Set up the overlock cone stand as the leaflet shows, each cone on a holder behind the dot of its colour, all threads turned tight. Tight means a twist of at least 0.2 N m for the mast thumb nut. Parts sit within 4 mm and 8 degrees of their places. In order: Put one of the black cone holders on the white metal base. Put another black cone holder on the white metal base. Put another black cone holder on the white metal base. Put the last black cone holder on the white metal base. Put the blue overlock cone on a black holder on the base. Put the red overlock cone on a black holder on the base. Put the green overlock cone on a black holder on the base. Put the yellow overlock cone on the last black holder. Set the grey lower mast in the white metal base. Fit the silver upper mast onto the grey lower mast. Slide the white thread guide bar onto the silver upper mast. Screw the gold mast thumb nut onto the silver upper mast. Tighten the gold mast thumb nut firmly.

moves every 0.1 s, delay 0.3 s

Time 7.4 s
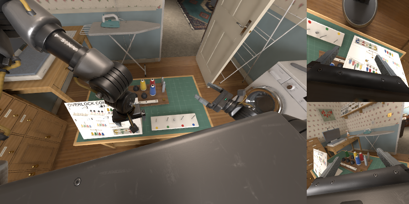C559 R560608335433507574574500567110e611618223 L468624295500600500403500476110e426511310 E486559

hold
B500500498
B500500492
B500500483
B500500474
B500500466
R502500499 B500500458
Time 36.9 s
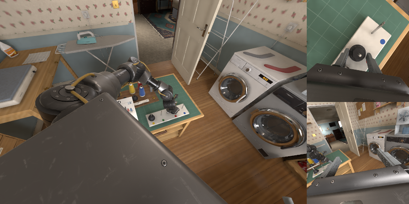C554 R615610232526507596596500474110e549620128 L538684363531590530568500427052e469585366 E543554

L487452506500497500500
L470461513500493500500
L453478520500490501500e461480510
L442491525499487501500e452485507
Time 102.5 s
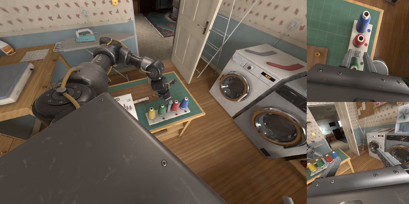C554 R615610232526507596596500474110e549620128 L525644359541590515534500406033e444563374 E543554

L481500538500479500500e491493499
L481499537500479500503
L481499537500478500500
L480500537500478500500
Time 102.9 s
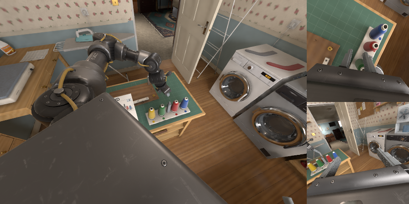C554 R616610232526507596596500474110e549620128 L518641375534591525560500420033e438558374 E543554

L480501538500478501500
L480501538500479501500
L481500537501479500500
L481499536501479500500
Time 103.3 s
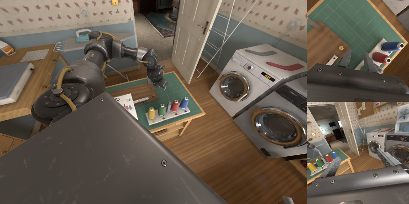C554 R615610232526507596596500474110e549620128 L511641388527591533579499439036e435557374 E543554

L481499536501479500500
L481499536500479500503
L480500537500478500500
L480500536500479501500e510497502
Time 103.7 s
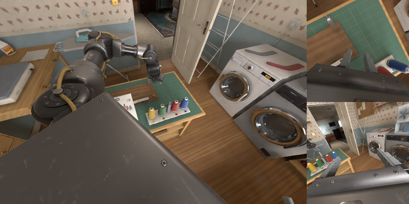C554 R615610232526507596596500474110e549620128 L504641403516591539593499464036e435557374 E543554

L480501536500478501500e514498502
L481501536501479500500e514498502
L480503536501478500500e518502502
L480506535501479500500
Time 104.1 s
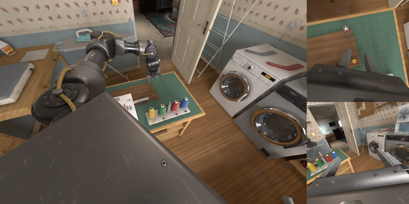C554 R616610232526507596596500474110e549620128 L495641419502591542600500495039e439557374 E543554

L481510534500479501500
L482513531500481501500
L486513525500485500500
L490510517501490500500
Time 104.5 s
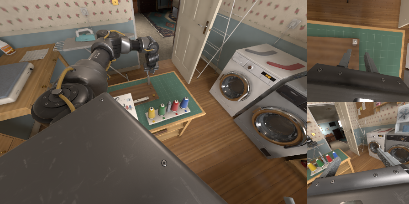C554 R615609232526507596596500474110e550619128 L487642433490591541597500524039e446557375 E543554

L495505509501495500500
hold
hold
hold
